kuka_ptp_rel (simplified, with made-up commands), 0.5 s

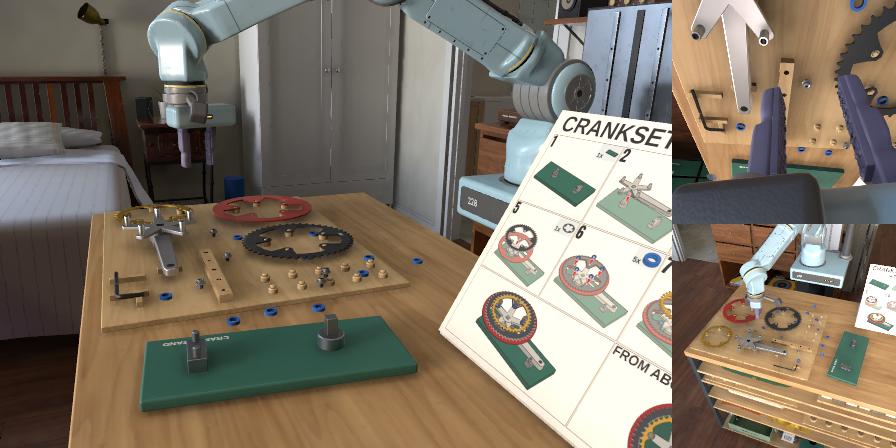R joints -3 57 -22 61 -1 76 33, 719 -77 989, 1 0 -100, -96 -29 0, 32. Torso joints 581. Base. Camera 822 866 1156, -34 -89 -29, -93 35 1

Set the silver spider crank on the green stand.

PTP_REL {A1 0.73, A2 16.70, A3 -3.02, A4 -25.76, A5 0.33, A6 11.36, A7 16.22}
